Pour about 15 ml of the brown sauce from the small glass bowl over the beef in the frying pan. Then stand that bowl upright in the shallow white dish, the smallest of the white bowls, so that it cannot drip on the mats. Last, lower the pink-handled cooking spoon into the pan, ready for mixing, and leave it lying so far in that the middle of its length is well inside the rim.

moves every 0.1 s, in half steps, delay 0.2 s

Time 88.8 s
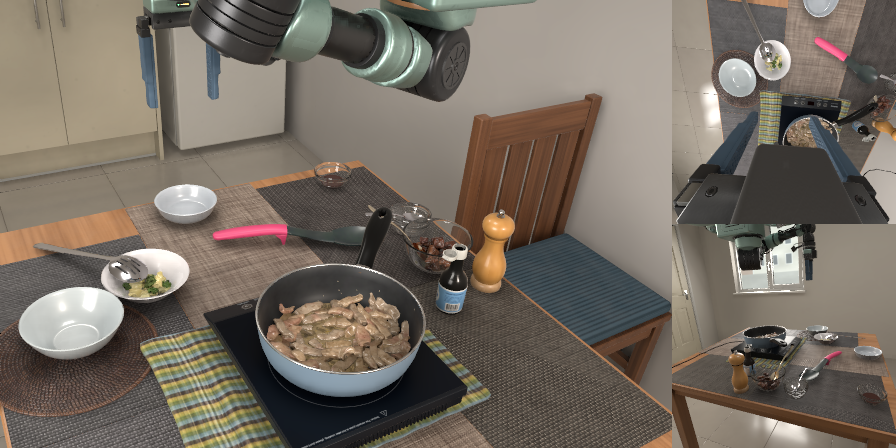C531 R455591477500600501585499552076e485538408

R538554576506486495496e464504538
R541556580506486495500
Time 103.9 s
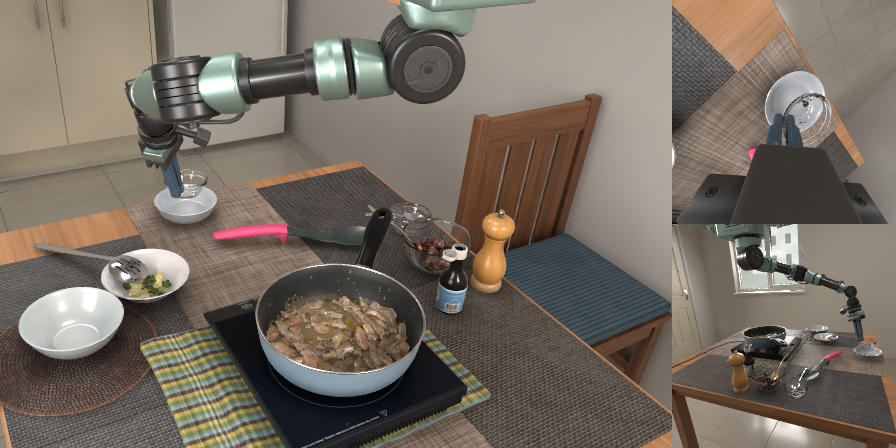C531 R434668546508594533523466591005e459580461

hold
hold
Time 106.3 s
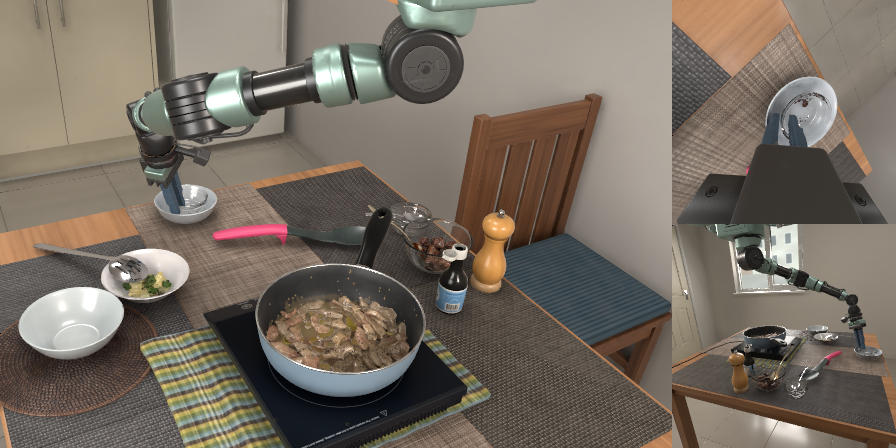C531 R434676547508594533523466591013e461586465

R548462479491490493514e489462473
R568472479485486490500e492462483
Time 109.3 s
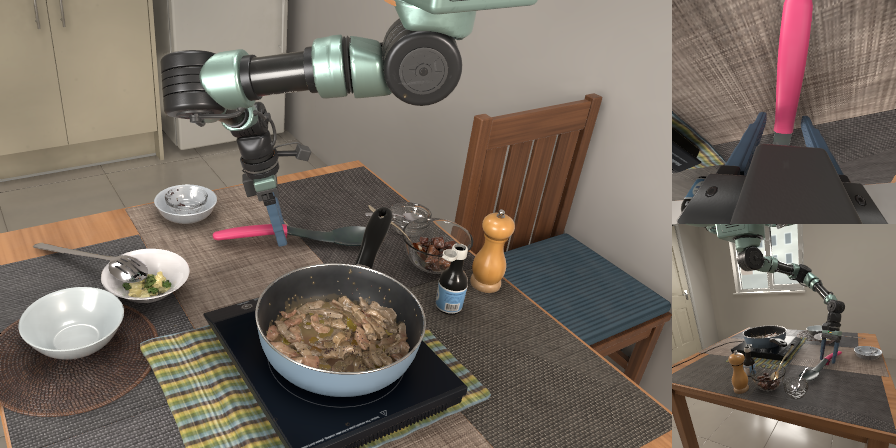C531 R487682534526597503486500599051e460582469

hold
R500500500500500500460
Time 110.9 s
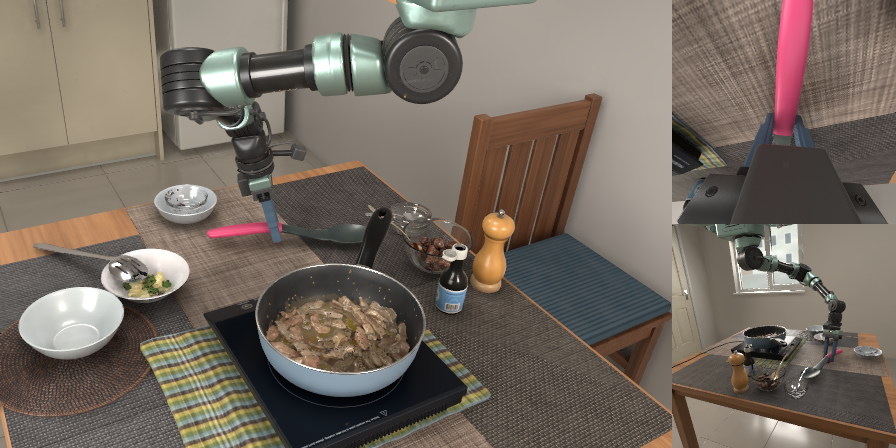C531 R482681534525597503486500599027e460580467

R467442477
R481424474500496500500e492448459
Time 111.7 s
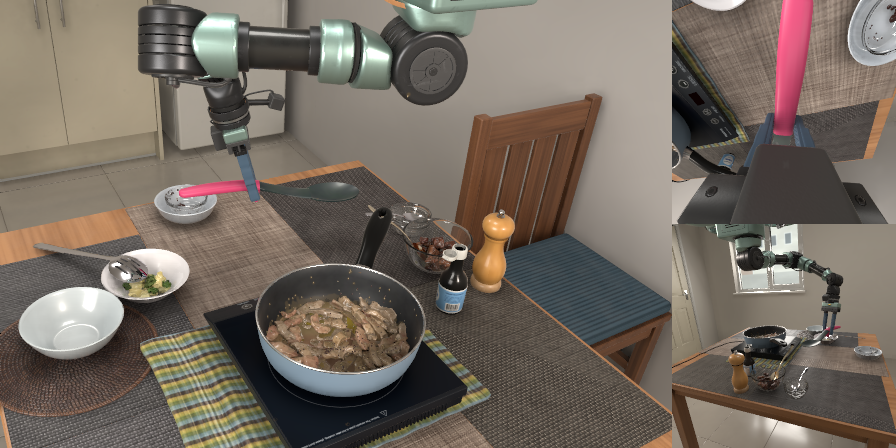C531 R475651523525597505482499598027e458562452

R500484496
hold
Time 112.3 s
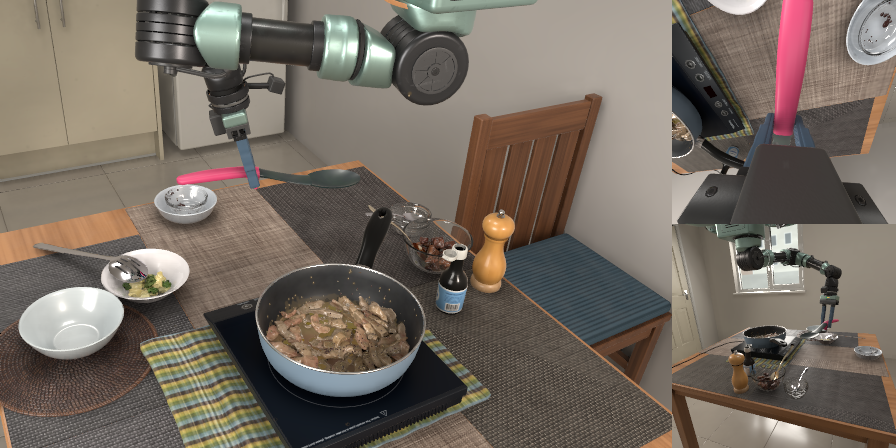C531 R475645521525597505480500598027e459557448

R507500467500498500500e507486467
R512500440500494500500e514486444
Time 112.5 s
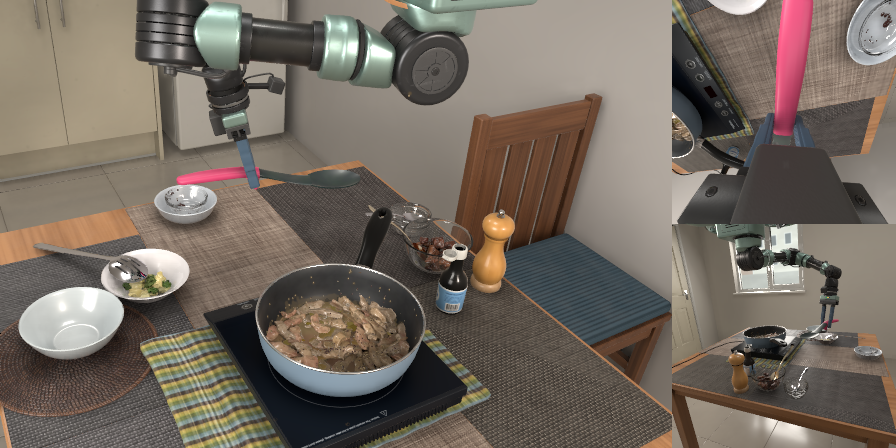C531 R475645520525597505480500598027e459556447

R517500418500492500500e524482423
R520500405500492498500e534480408
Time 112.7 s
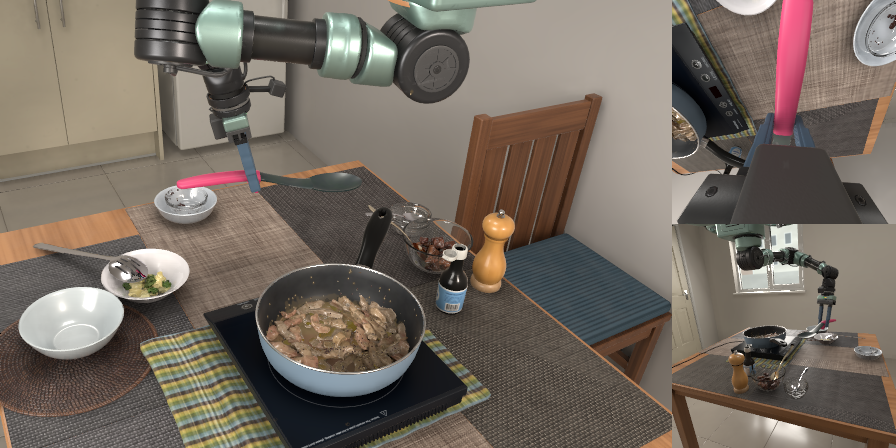C531 R476645514524597505478500598027e460555441

R520500399500492498500e544478405
R521500397498492500500
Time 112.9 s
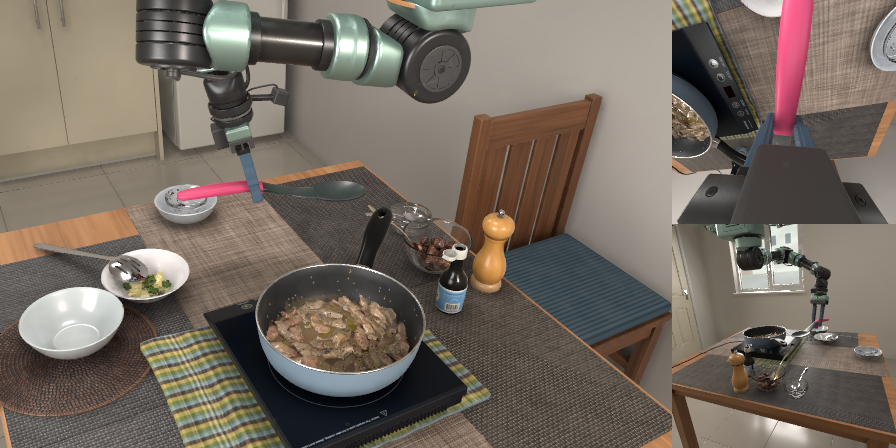C531 R478645504524597507475500597027e464552431

R521500397498492500500
R522500399500492500500
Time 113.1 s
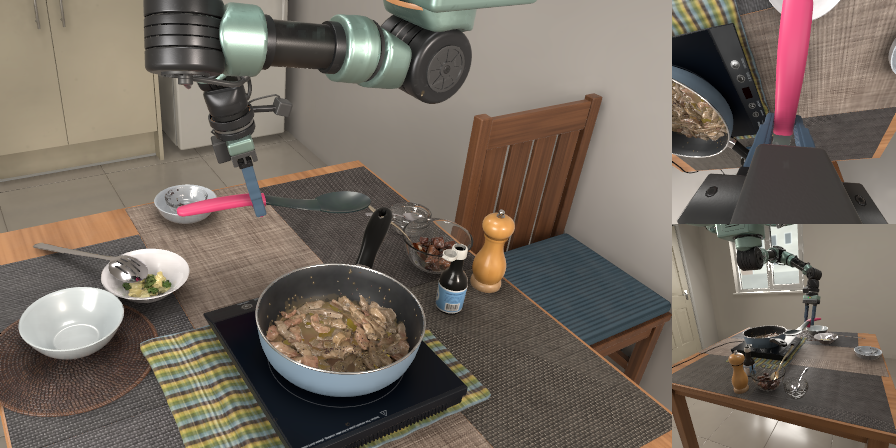C531 R481645492524597507472500596027e470550421

R522500399500492500500e580472423
R521502397498492500500
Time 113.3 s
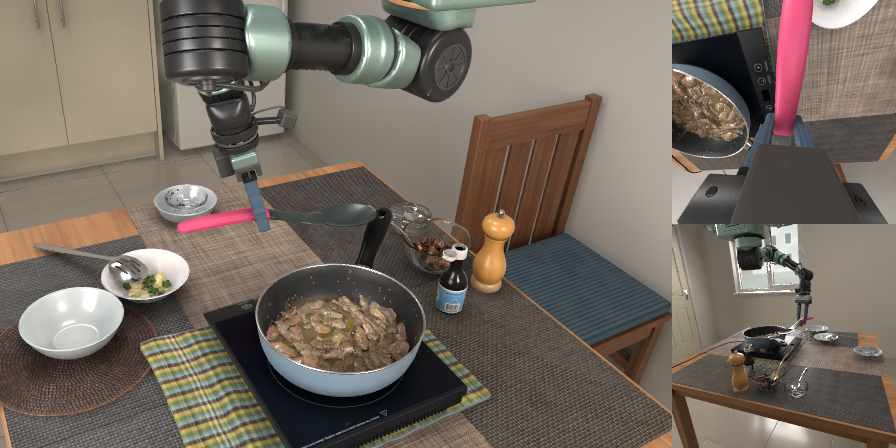C531 R483645481523597508469499595027e478548411

R521502397498492500500e601488427
R521502397498492500500e613502430
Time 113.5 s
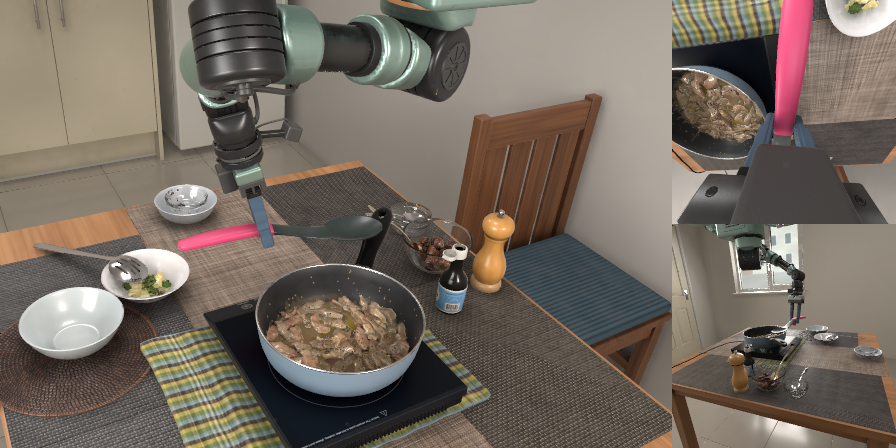C531 R486645470523597509466500594027e488544403

R521502397500492500500e615494448
R519504397498492500500e607484465
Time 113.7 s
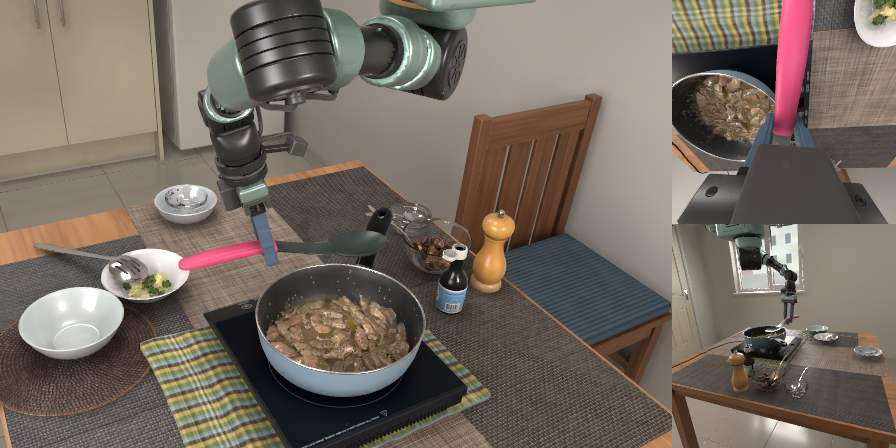C531 R488646459522597509463500593027e501544395

R520506403498492500500e607502471
R518518422496494504500e588514479
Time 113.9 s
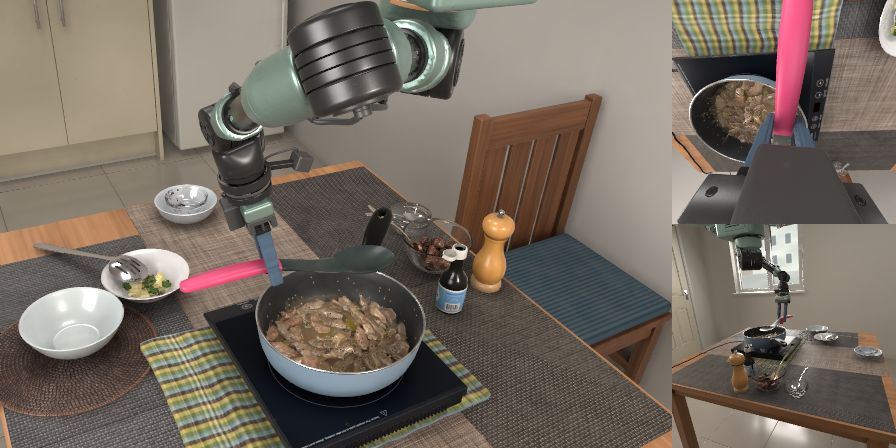C531 R490646448522597510460499592027e513543390

R516530442495496509500e563512487
R511540469491498513500
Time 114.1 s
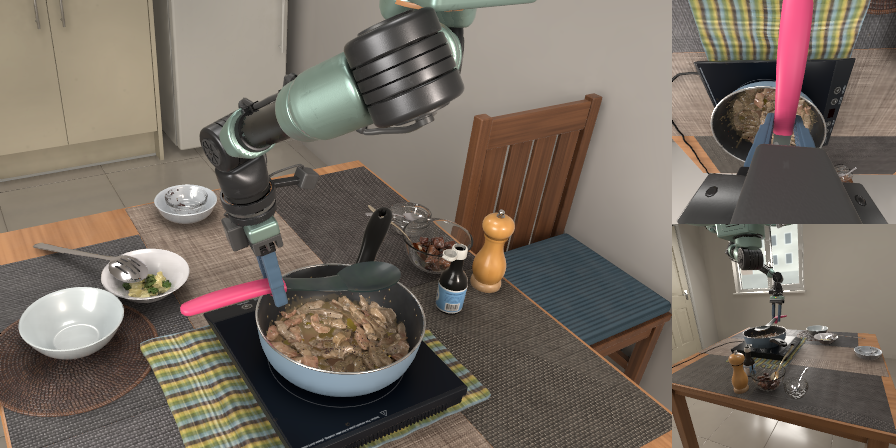C531 R492648438520597510458500591027e524544388

R507544489492498515500
R504538500493500513500e503520494
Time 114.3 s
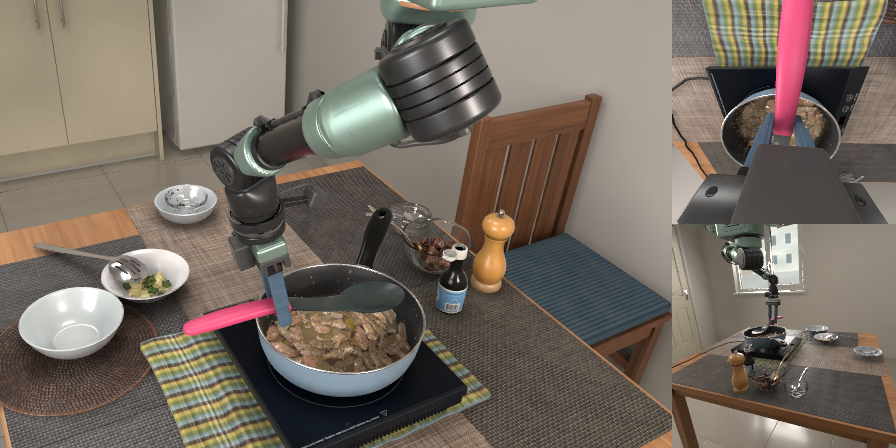C531 R494652434516598507457500590027e528546387

R502528502497500508500e492512499
R500516502498500504500e492504499
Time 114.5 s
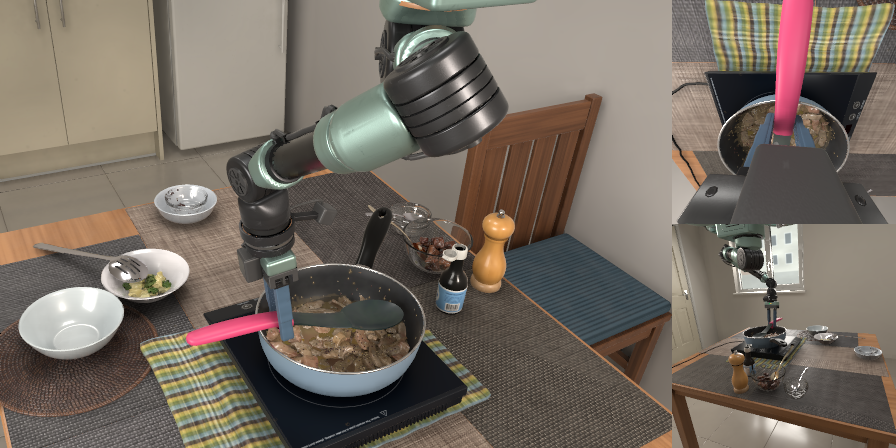C531 R494657434511599505457500590027e529549386

R500510500498500502517e498506498
Re500502498
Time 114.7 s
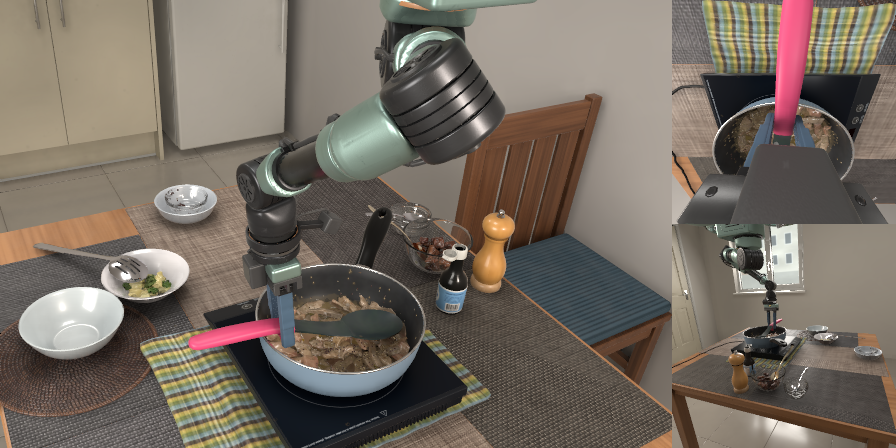C531 R494659434509600504457500590027e528549386

hold
hold
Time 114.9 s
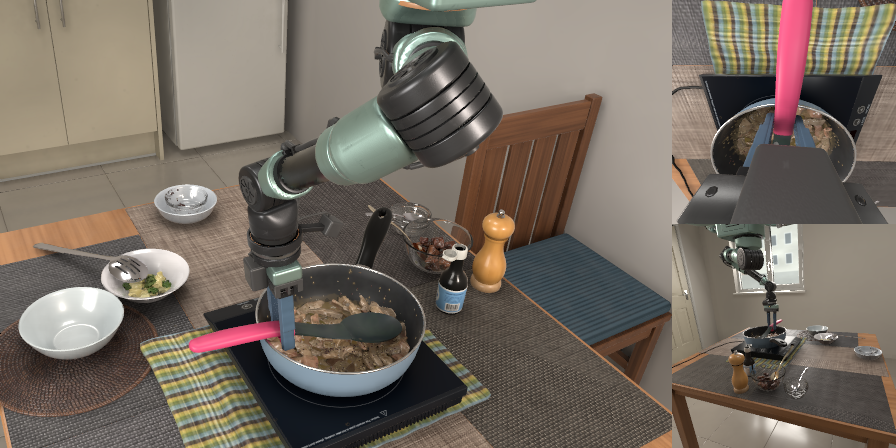C531 R495659434508600504457500590042e528550386

hold
hold
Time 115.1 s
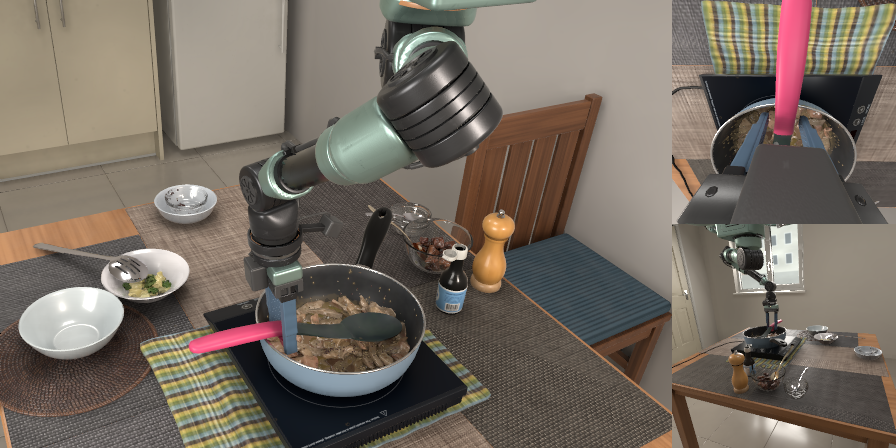C531 R495659434508600504457500590044e528550386

R500492500
R498482500
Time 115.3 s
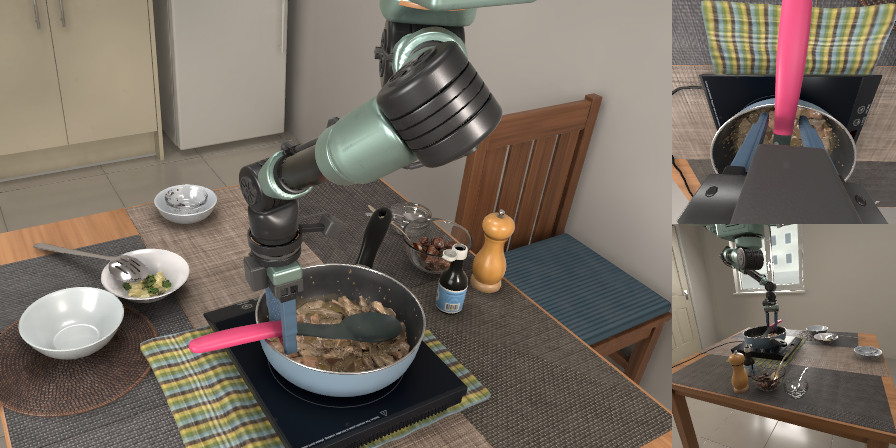C531 R495659434508600504457500590044e528550386

R491468495
R483458490
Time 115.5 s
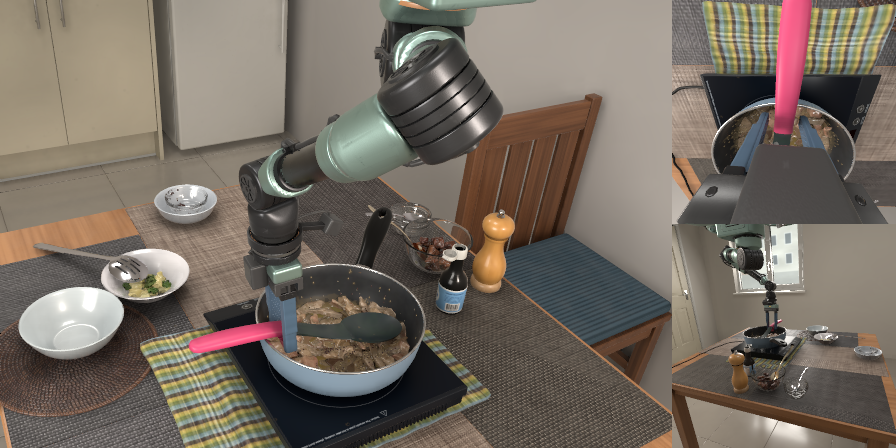C531 R494657434508600504457500590044e528548387

R468450479e521472506
R457448470e528486501
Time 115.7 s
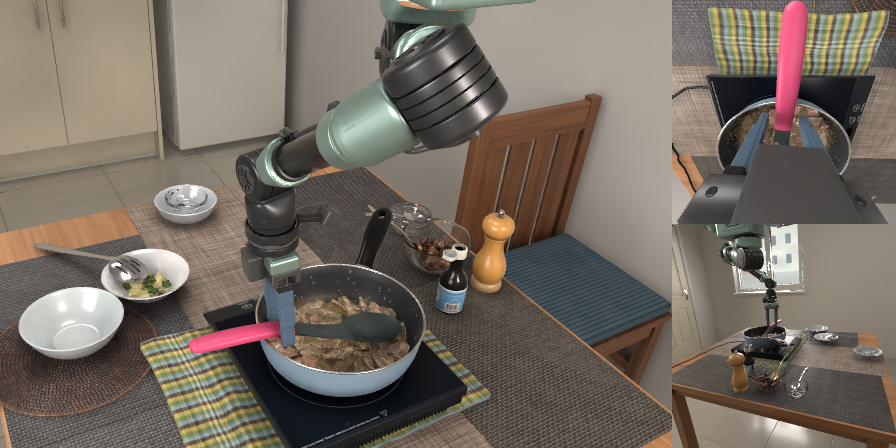C531 R493653433508600503457500590044e529544388

R450454467e522504496
R450462467e510510495
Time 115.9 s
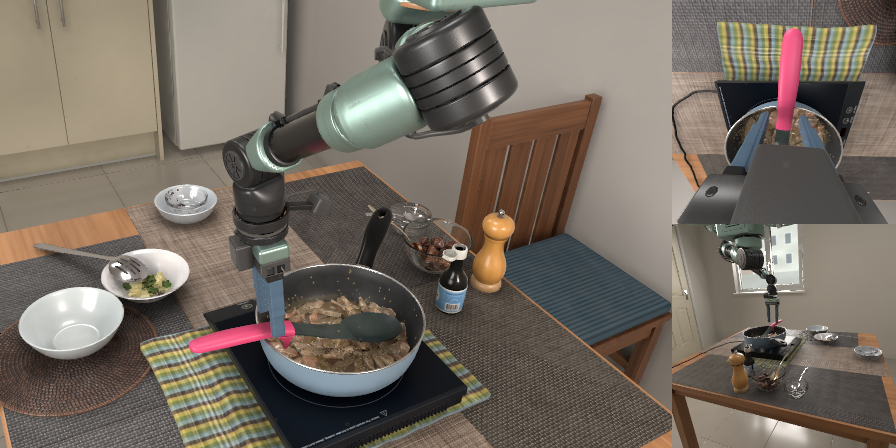C531 R488647430508600504457500590044e532542388

R461474474e500500498
R476486482
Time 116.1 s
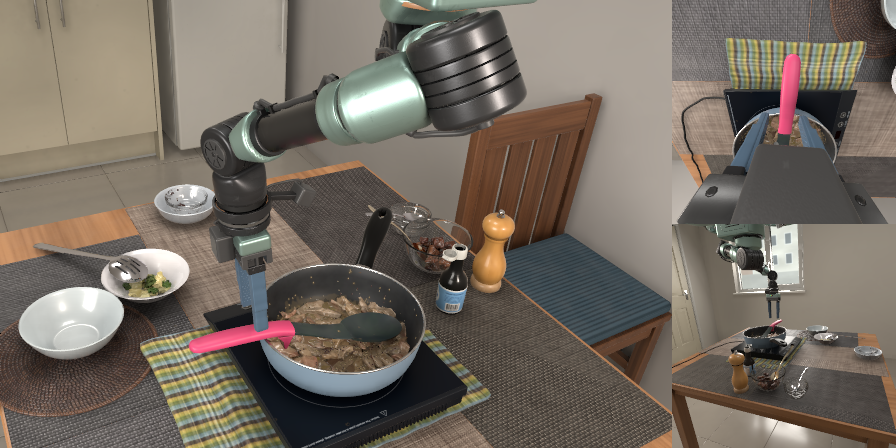C531 R482642426508600504457500590044e533543388

R487494493500500502500
R496498498
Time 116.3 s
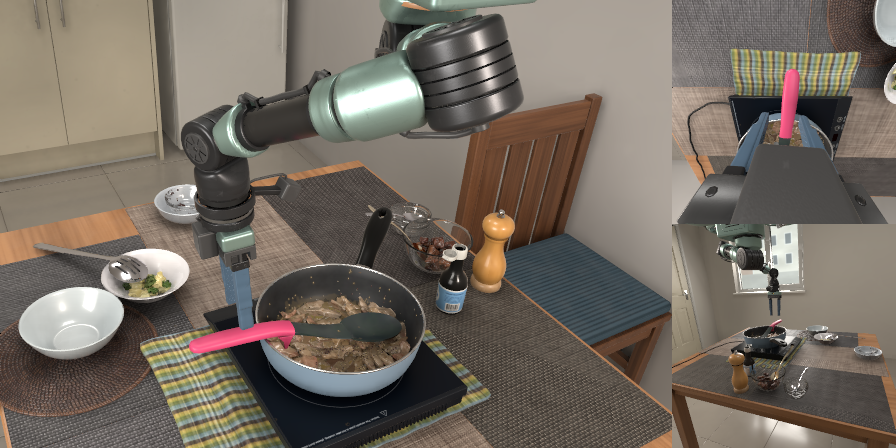C531 R479641424508600504457500590044e532543388

hold
hold
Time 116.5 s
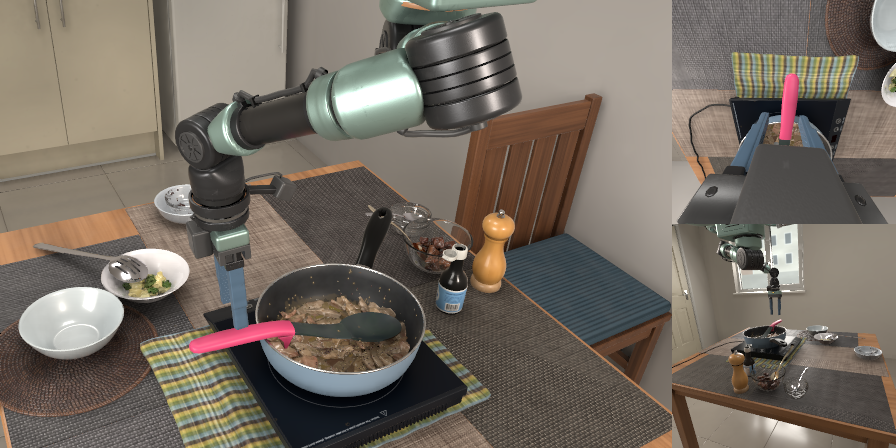C531 R479640424508600504457500590044e532543388

hold
hold
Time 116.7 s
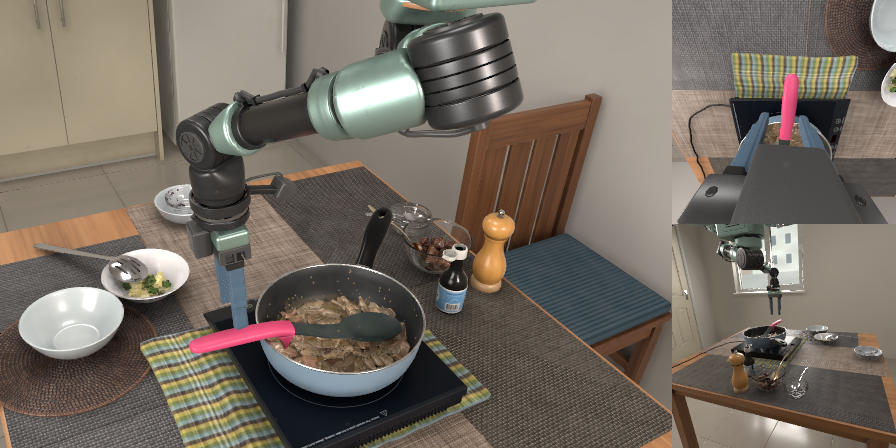C531 R479640424508600504457500590044e532543388

hold
hold
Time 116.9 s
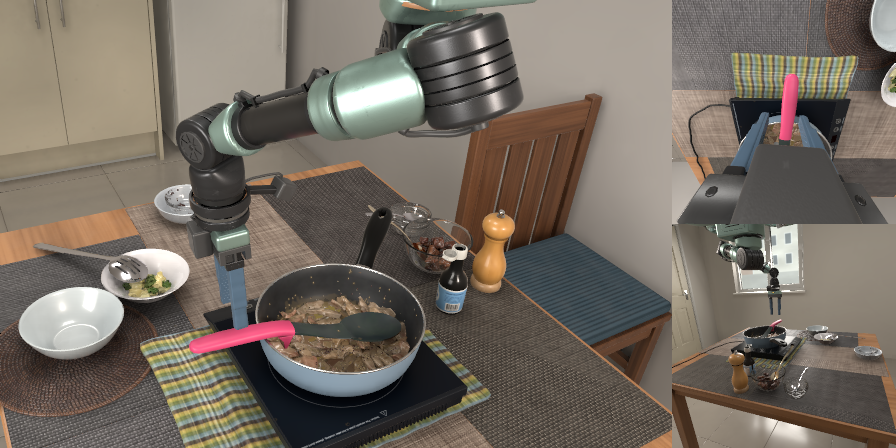C531 R479640424508600504457500590044e532543388

hold
hold
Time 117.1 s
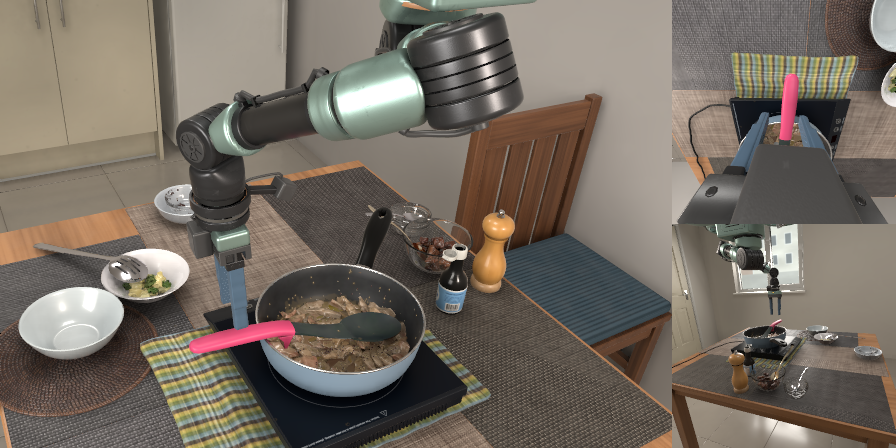C531 R479640424508600504457500590044e532543388

hold
hold
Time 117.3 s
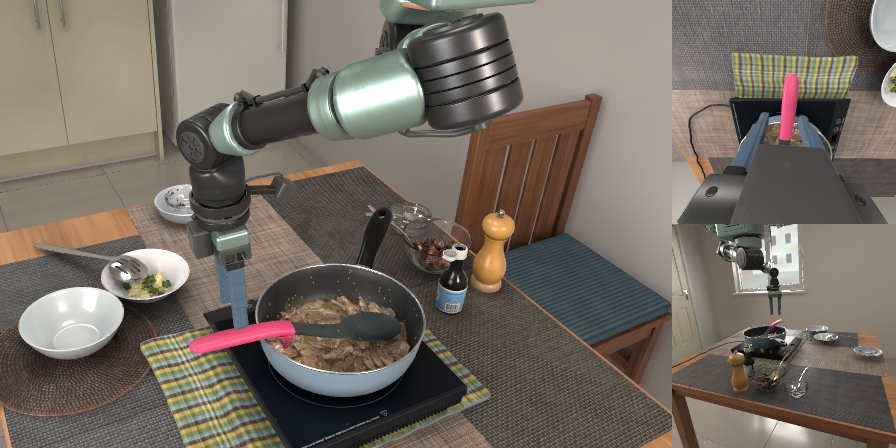C531 R479640424508600504457500590044e532543388

hold
hold
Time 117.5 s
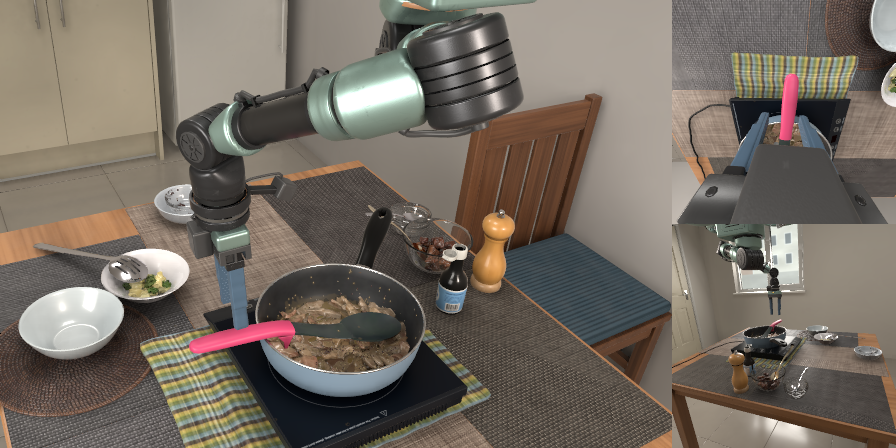C531 R479640424508600504457500590044e532543388

hold
hold
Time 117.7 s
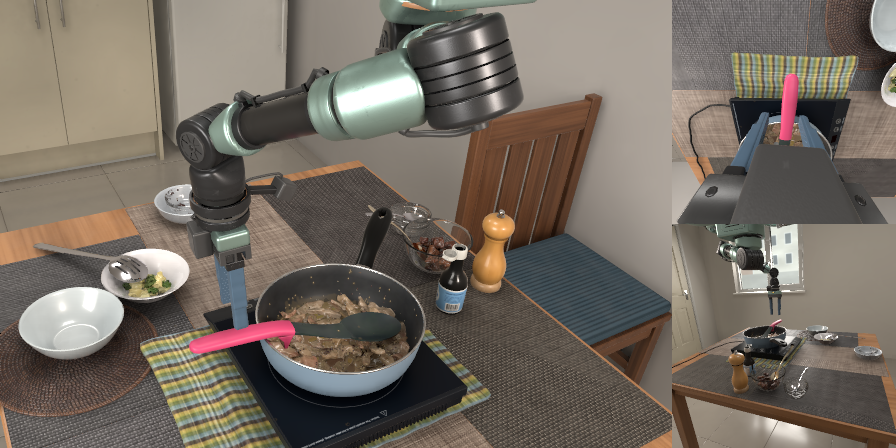C531 R479640424508600504457500590044e532543388

hold
hold
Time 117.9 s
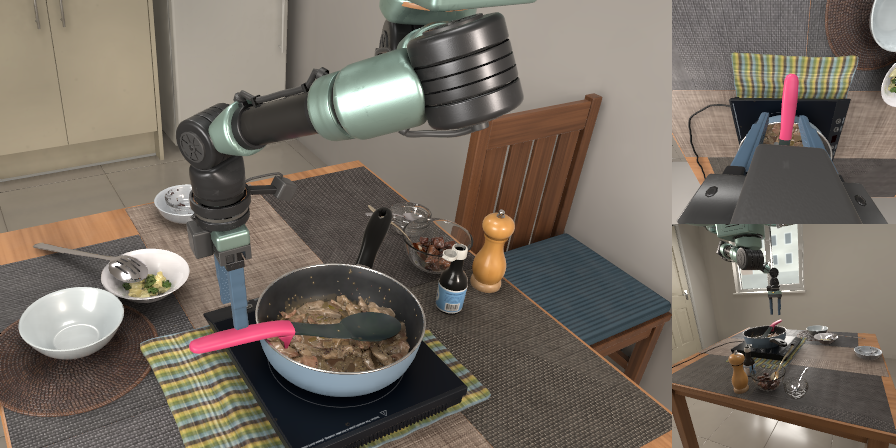C531 R479640424508600504457500590044e532543388

hold
hold
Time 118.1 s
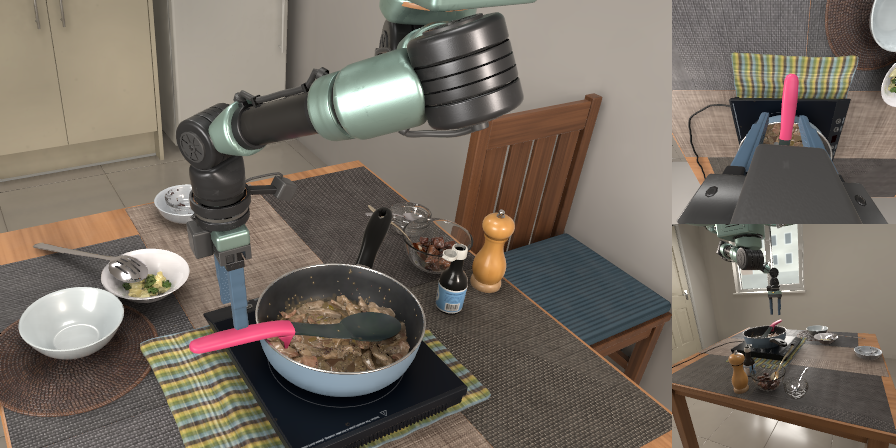C531 R479640424508600504457500590044e532543388

hold
hold
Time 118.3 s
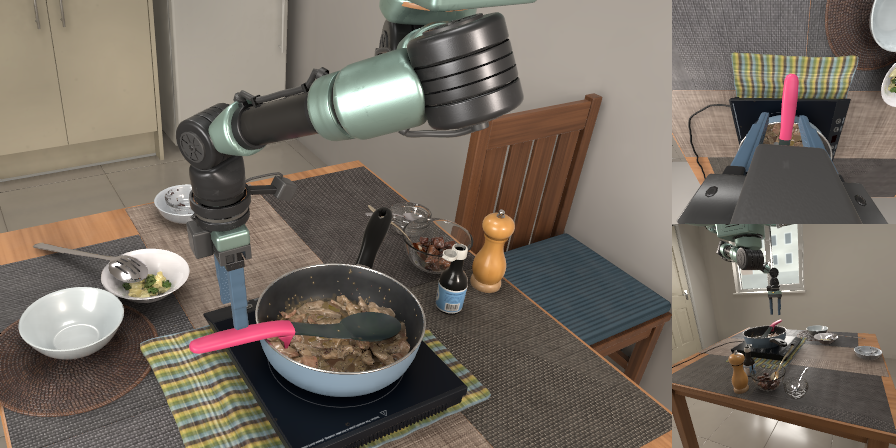C531 R479640424508600504457500590044e532543388

hold
hold
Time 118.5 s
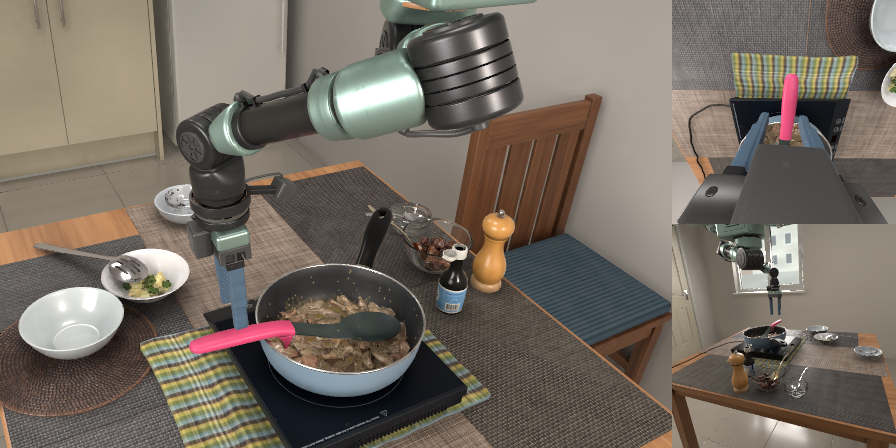C531 R479640424508600504457500590044e532543388

hold
hold
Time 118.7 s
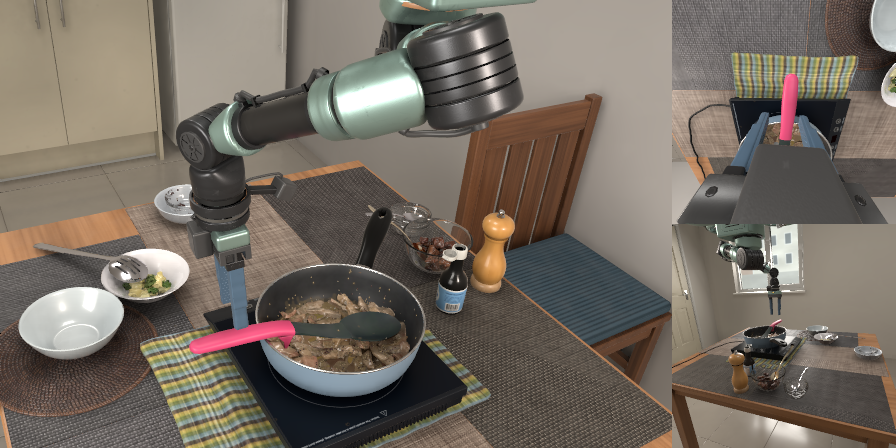C531 R479640424508600504457500590044e532543388

hold
hold
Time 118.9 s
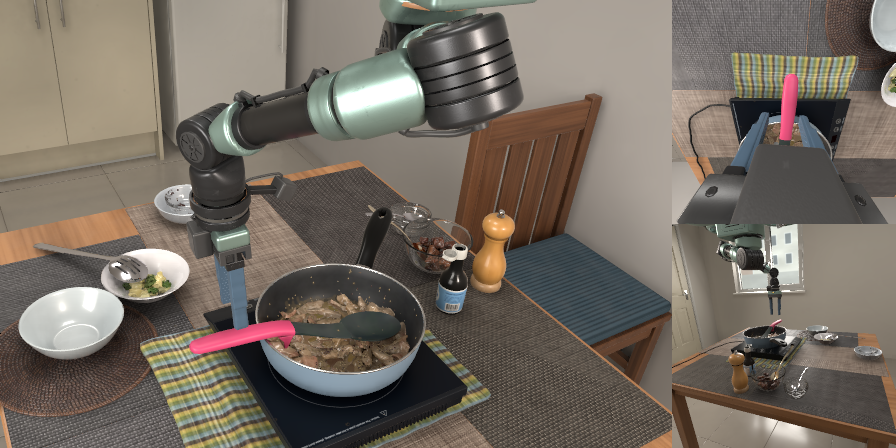C531 R479640424508600504457500590044e532543388

hold
hold
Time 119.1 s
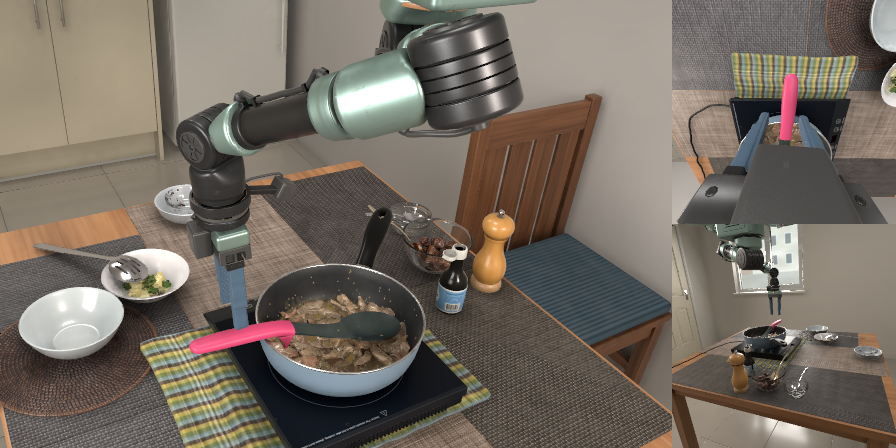C531 R479640424508600504457500590044e532543388

hold
hold
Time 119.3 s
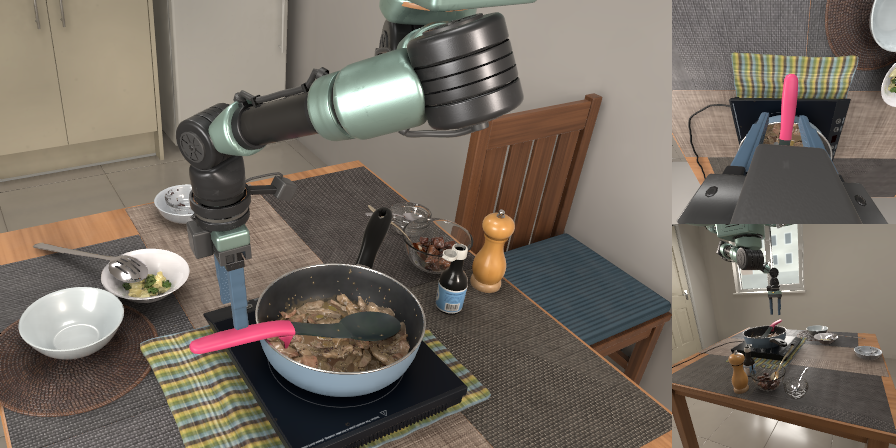C531 R479640424508600504457500590044e532543388

hold
hold
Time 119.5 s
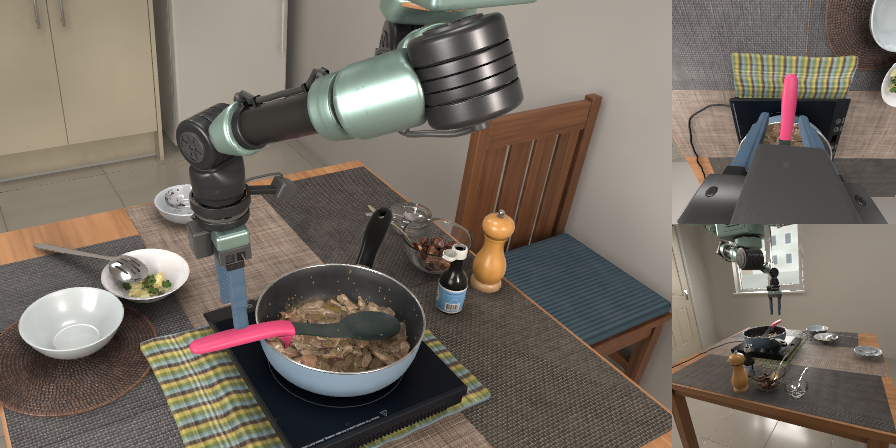C531 R479640424508600504457500590044e532543388

hold
hold
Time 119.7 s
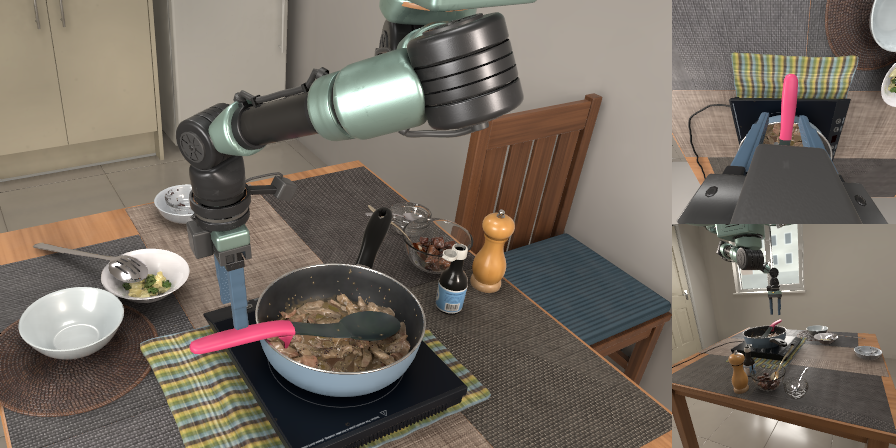C531 R479640424508600504457500590044e532543388

hold
hold
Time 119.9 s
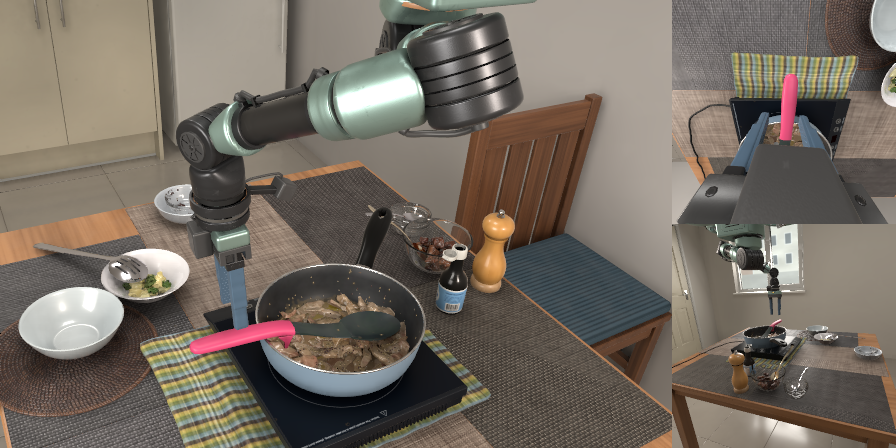C531 R479640424508600504457500590044e532543388

hold
hold
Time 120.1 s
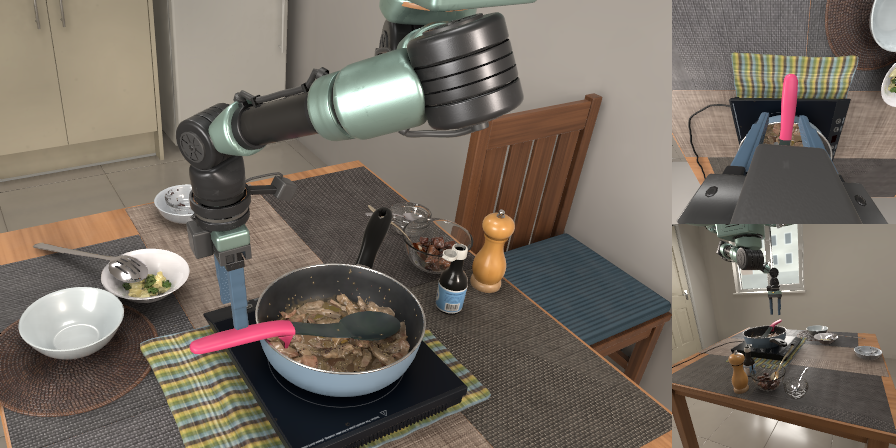C531 R479640424508600504457500590044e532543388

hold
hold
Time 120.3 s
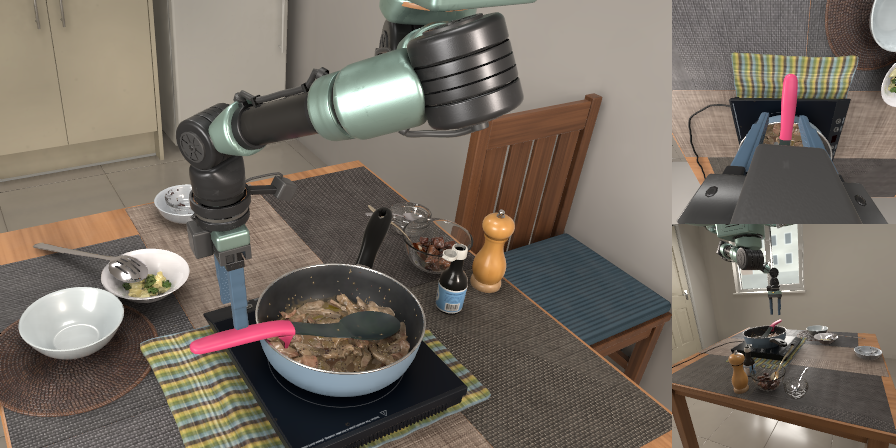C531 R479640424508600504457500590044e532543388

hold
hold
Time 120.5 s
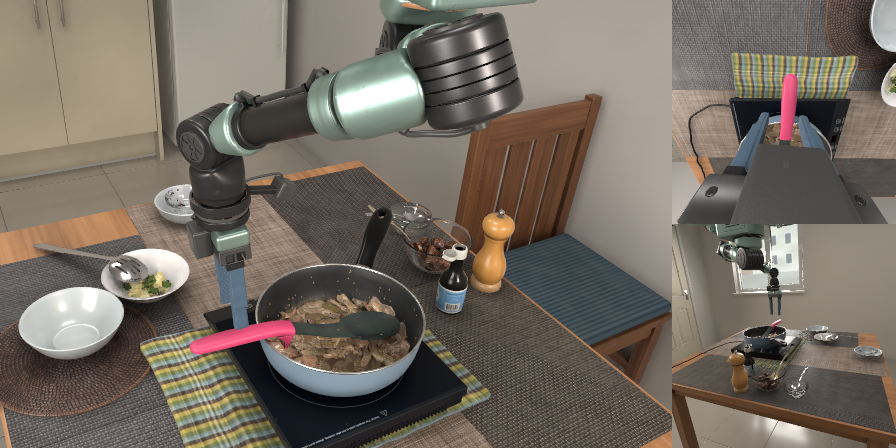C531 R479640424508600504457500590044e532543388

hold
hold
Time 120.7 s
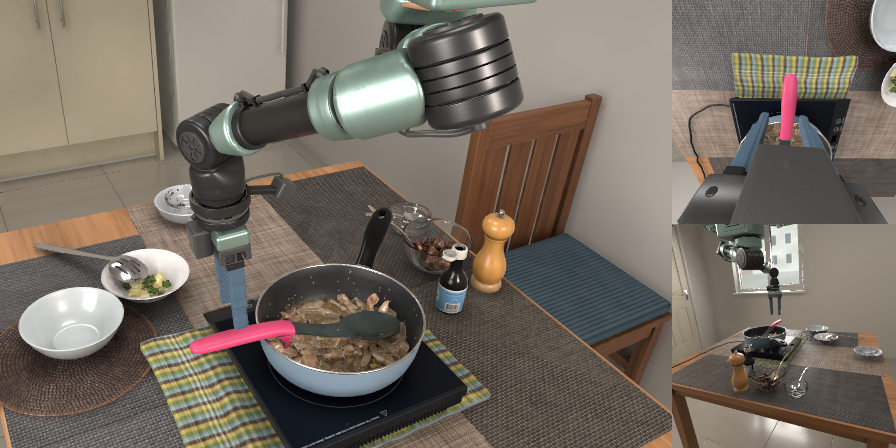C531 R479640424508600504457500590044e532543388

hold
hold
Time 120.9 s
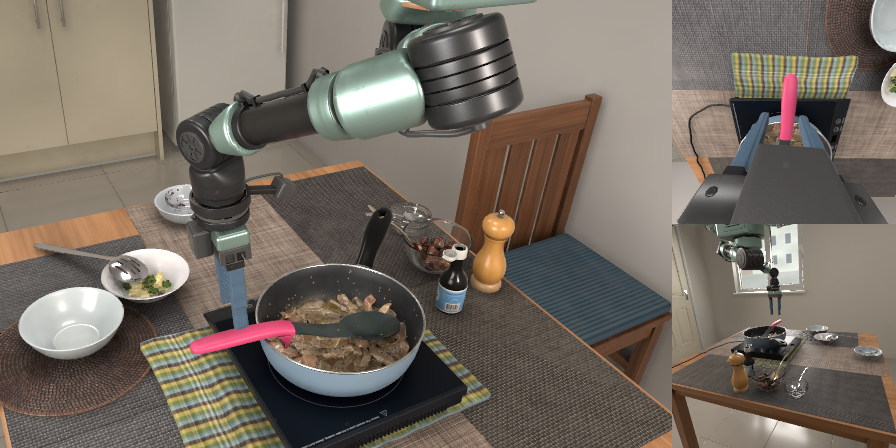C531 R479640424508600504457500590044e532543388

hold
hold
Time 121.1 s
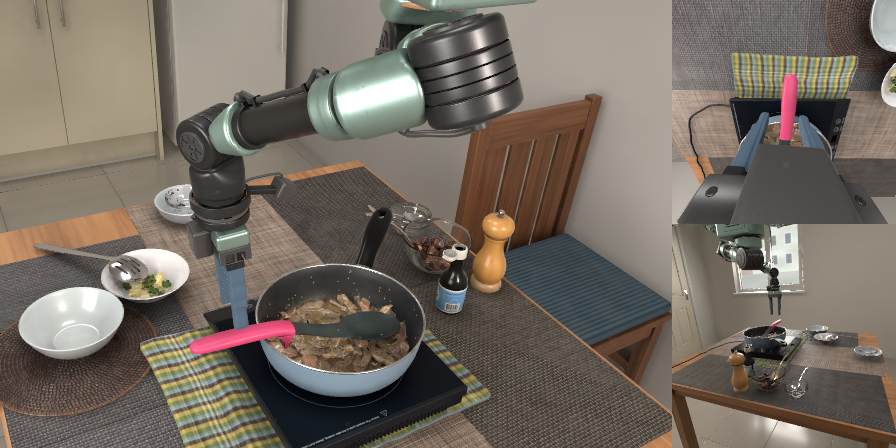C531 R479640424508600504457500590044e532543388

hold
hold
